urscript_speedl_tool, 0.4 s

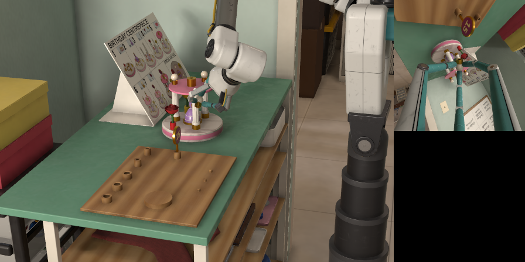R -4 640 1699, -39 58 71, -66 -72 23, 16, tips 0 -14 198, 12 7 199, -13 8 199. Camera 813, -1 40 92, 100 2 0

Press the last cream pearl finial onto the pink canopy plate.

speedl(in_tool([-0.145, 0.067, 0.149, -0.38, -0.59, -0.84]), a=5)
rq_move(253)
set_thumb([0.000, 0.000, 0.000])
set_index([0.000, 0.000, 0.000])
set_middle([0.000, 0.000, 0.000])
